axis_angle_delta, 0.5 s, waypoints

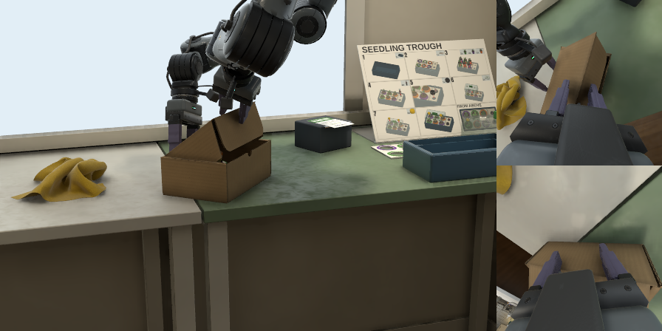R 446 -31 69, -8 35 -93, -11 -93 -34, 74. L 305 -1 181, 29 -58 -76, -94 0 -35, 38. Base. Camera -260 1592 521, 31 -91 -27, -95 -31 -2

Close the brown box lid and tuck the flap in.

right position: -0.9 0.1 -0.1; rotation: 0.11 0.73 0.67 0.7
left position: 0.0 -0.1 -0.4; rotation: -0.21 -0.97 0.11 2.3; gripper: 3.7
base: 0.0 0.0 0.0
